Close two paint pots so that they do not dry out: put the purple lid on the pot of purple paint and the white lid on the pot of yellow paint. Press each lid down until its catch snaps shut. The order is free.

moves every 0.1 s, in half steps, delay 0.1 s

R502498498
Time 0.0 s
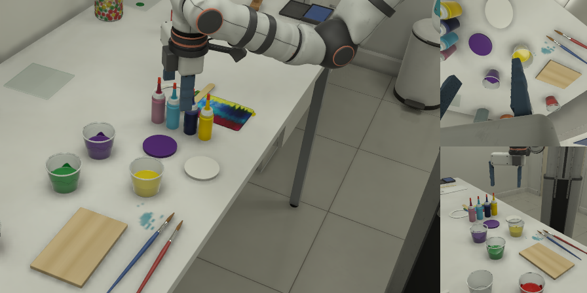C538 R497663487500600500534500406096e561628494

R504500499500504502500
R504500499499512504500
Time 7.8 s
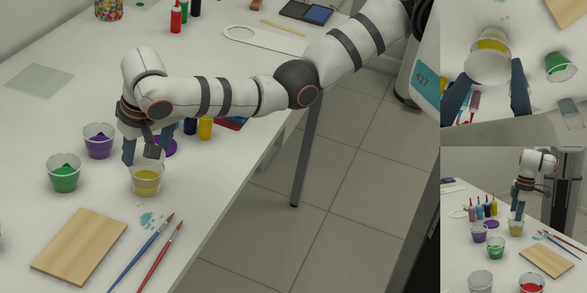C538 R474690474486598516423500436073e548643478

R505516497505500505500
R499508504
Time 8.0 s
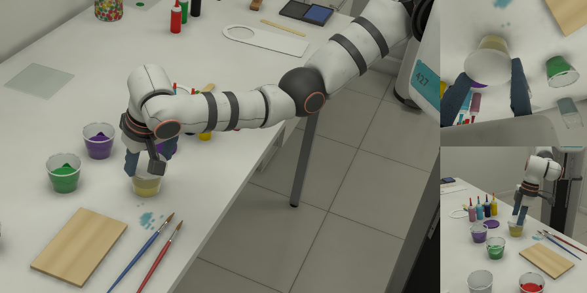C538 R474692473484597520423500436073e549644478

R496504507498500498500
R497502504493500492500
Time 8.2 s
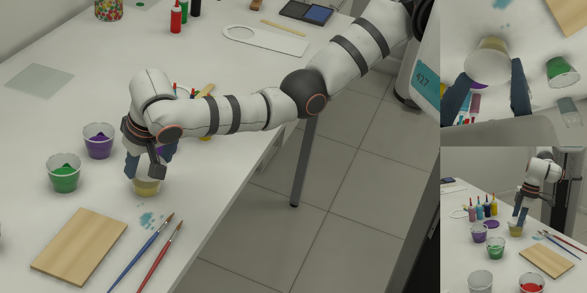C538 R474693474483597520423500436073e548644478

R500504500488500491500
R502508498489500496500
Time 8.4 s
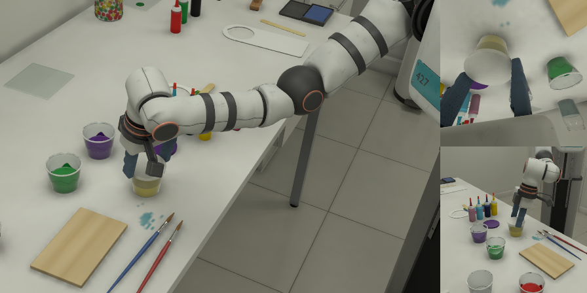C538 R474694474486597518423500436073e547643479

R502514498494500499500
R503520496495500503500
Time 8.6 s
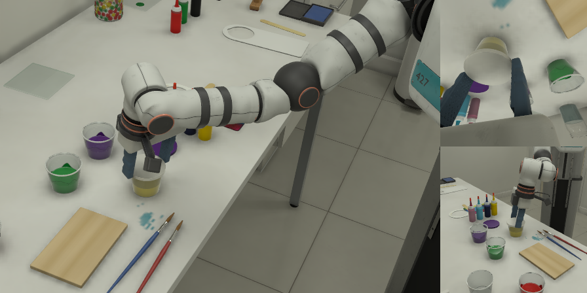C538 R473694474488598513423499436073e546642480

R503524496
R501526496495500503500
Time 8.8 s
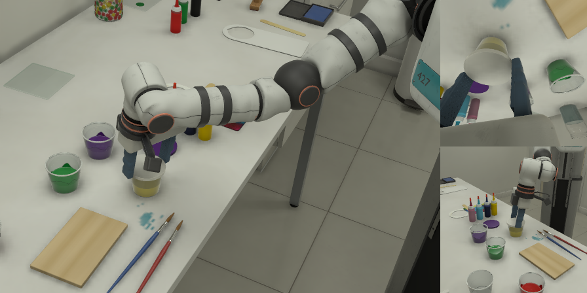C538 R474694474487598513423499436073e546642480

hold
hold
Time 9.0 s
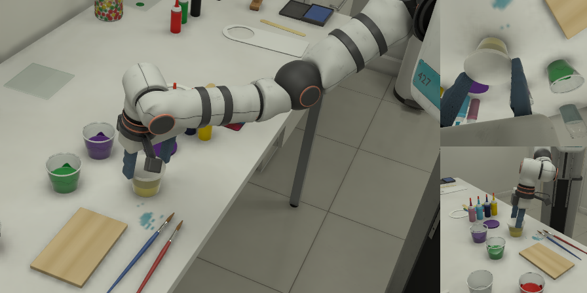C538 R474694474487598513423499436073e546642480

R502512498496500499500
R502502498498500498510
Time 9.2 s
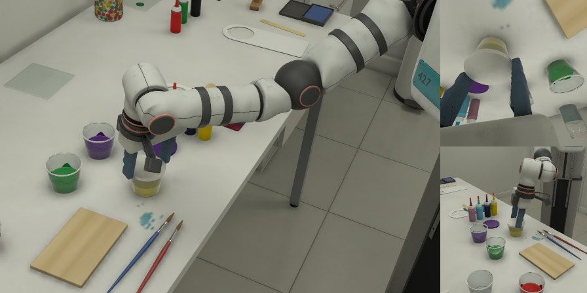C538 R474694474488598513424499435073e546642480

R502500498
hold
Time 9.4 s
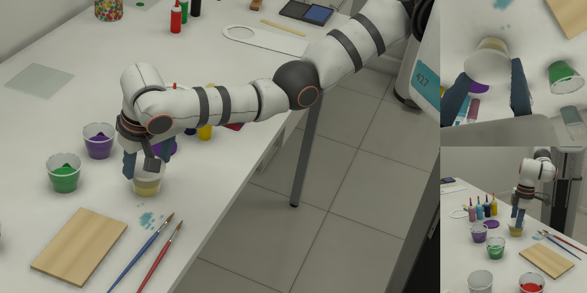C538 R474695474489599513424500436080e546642480

hold
R502494498
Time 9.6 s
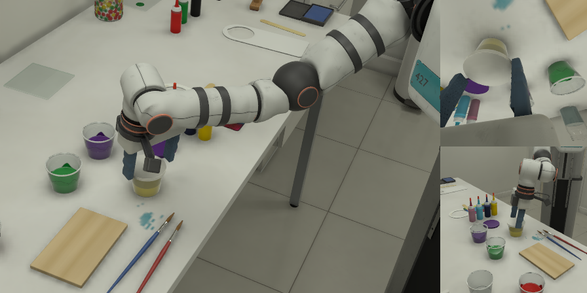C538 R474695474489599513423500436084e546642480

R501488496
R498482498
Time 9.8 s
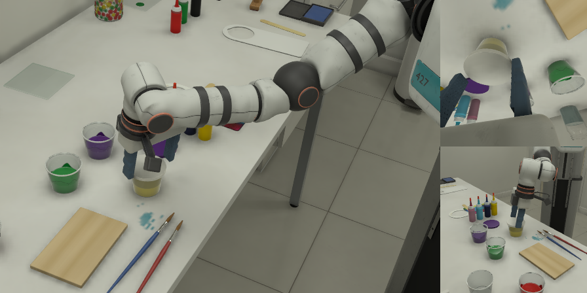C538 R474694474489599513423499436084e546642480

R501474506502502500500
R501468523502506500513
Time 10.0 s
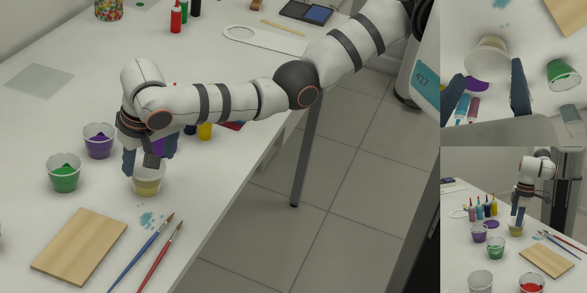C538 R473691474489598513423500436084e545642480

R503476552504514501500
R506486577505522503500
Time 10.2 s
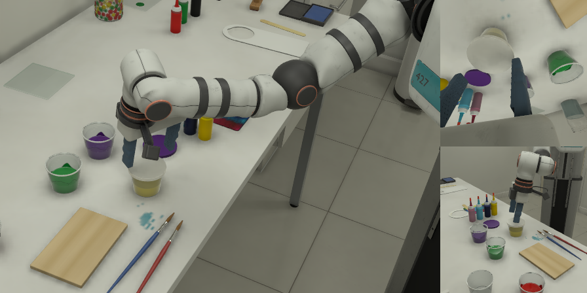C538 R473688480489598515420500440086e545643482

R508496588507528504500
R508506588507528504500
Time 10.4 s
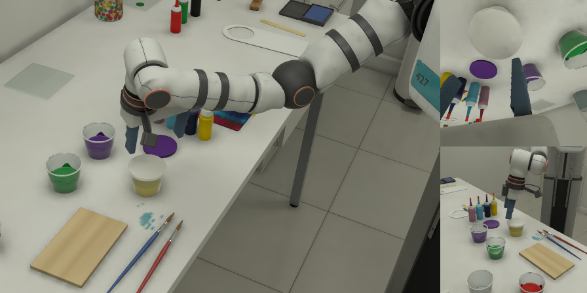C538 R474687487489598517416500446096e546645485

R507518585507528504500
R506528581507526504500
